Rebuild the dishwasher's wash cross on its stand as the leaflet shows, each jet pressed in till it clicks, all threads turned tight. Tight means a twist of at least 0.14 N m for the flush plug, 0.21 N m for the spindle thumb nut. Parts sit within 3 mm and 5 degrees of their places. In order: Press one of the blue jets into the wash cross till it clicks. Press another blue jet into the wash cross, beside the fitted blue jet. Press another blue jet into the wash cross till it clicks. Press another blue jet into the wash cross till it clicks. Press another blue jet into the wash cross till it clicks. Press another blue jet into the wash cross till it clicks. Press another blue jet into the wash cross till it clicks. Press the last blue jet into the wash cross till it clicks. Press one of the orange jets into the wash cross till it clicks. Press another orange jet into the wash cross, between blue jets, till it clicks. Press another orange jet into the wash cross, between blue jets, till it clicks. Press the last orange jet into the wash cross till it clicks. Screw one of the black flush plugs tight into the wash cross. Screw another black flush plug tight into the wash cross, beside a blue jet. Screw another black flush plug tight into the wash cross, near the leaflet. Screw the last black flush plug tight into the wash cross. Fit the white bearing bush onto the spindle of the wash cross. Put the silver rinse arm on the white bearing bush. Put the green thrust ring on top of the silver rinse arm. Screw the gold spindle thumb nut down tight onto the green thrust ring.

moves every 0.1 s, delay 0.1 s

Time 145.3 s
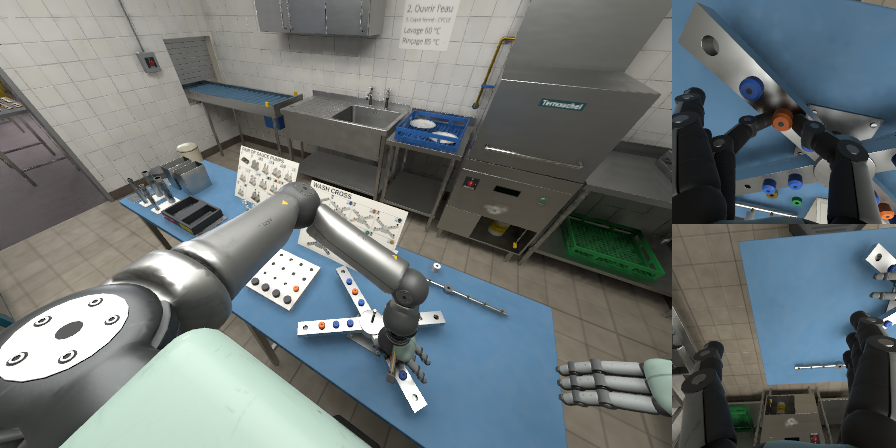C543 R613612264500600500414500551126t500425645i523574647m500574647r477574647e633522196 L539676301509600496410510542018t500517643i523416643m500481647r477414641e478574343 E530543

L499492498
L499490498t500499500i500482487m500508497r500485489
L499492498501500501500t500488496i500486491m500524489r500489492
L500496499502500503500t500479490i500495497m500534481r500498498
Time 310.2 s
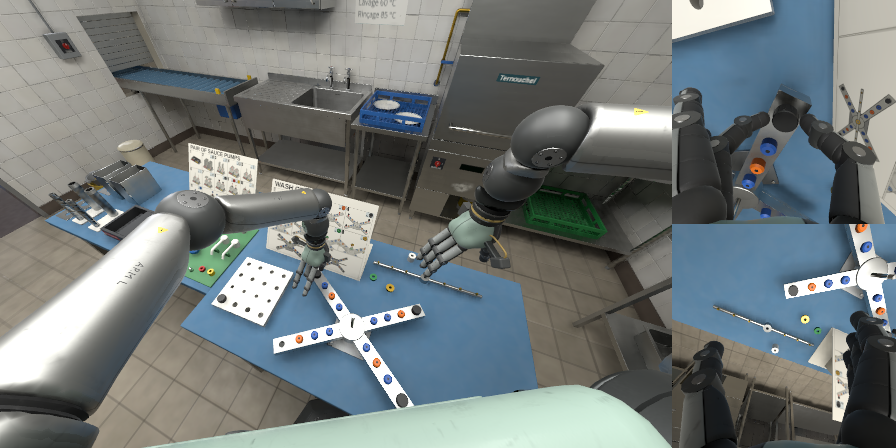C547 R569611325500600500401500489126t500425645i523574647m500574647r477574647e627522283 L482673353496600491541510591032t500527645i523414642m500477646r477412641e437568313 E493547

L499500498500455500500t500495500m500505500
L499500499500464500500t500495500m500505500
L499500498500479500500t500495500m500505500
Lt500500499m500501500
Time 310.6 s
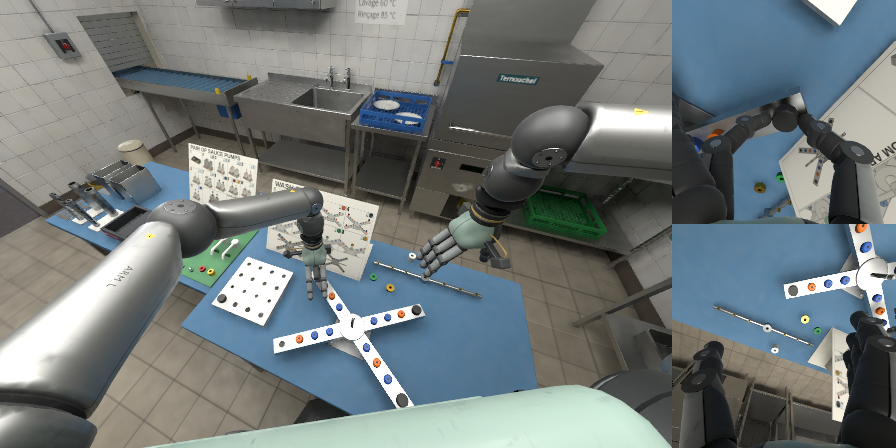C547 R569611325500600500401500489126t500425645i523574647m500574647r477574647e627522283 L482674353501600491484509598026t500524645i523399630m500480646r477399630e434571312 E493547

Lt500494498i500500501m500508497r500501501
Lt500488496i500502502m500516494r500506505
L500499499500502500500t500484494i500506505m500522491
L499499499500511500500i500506505r500506505
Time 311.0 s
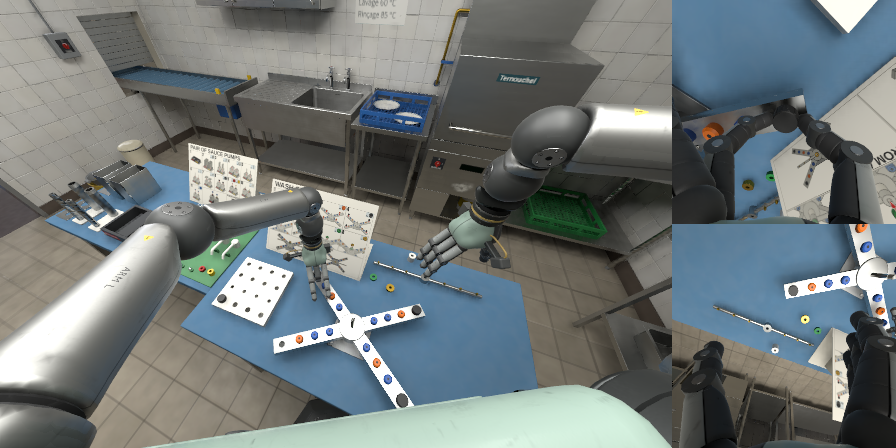C547 R570611325500600500401500489126t500425645i523574647m500574647r477574647e627522283 L482674353502600491478509597023t500523645i523398629m500482646r477399631e433571312 E493547

L499499499500521499500i500506505r500506505
L500499499500530500500t500485495i500506505r500507505
L500499498501535500500i500507505r500507505
L499499498501533500500i500507504m500521491r500507504e511489503
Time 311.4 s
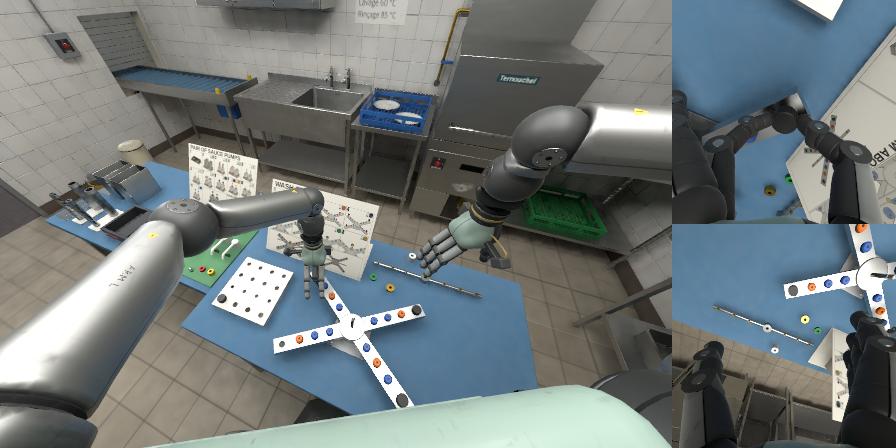C547 R570611325500600500401500489126t500425645i523574647m500574647r477574647e627522283 L482674353499600490507510599022t500521644i523405636m500482646r477407637e437569312 E493547

L499499498500527500500i500507504r500507504
L499499498500516500500i500507504r500506504
Li500507504r500506503
Li500507504
